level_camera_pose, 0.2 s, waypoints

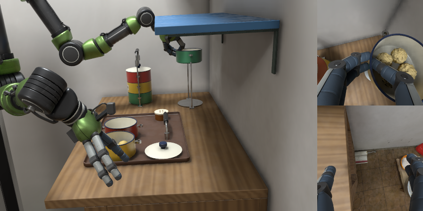R -111 348 630, 57 79 -20, -6 -21 -98, 126, tips 0 -75 146, 12 74 147, -12 74 147. L 72 217 1442, 29 77 57, 92 -6 -38, 0, tips 0 6 144, 12 -6 146, -12 -7 146. Base. Camera 467, -2 31 95, 100 5 0
R472587408557579480494479402126t500500500i500500500m500500500 L518554611529577557592494462000t500500500i500500500m500500500 B500500500

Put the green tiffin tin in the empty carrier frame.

L518558610529577557592493462000t500467476i500528483m500531480
